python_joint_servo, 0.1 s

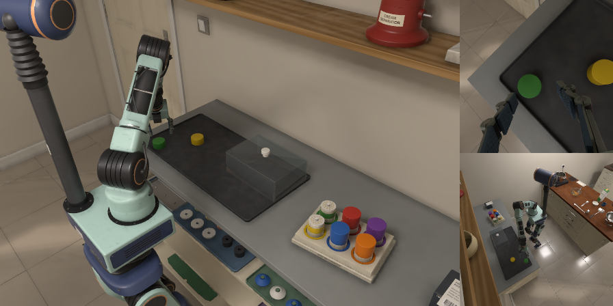R joints -31 48 25 97 -44 19 26, 429 491 903, 21 34 -92, 85 -53 0, 75. Torso joints 412. Base. Camera -310 -869 1865, 52 62 -59, 75 -66 -5
arm.servo_j([-0.539, 0.846, 0.442, 1.688, -0.764, 0.333, 0.448])
arm.gripper.move(0.075)
torso.move(0.412)
base.move(0.000, 0.000, 0.000)

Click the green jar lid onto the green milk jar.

arm.servo_j([-0.554, 0.893, 0.470, 1.618, -0.768, 0.351, 0.402])
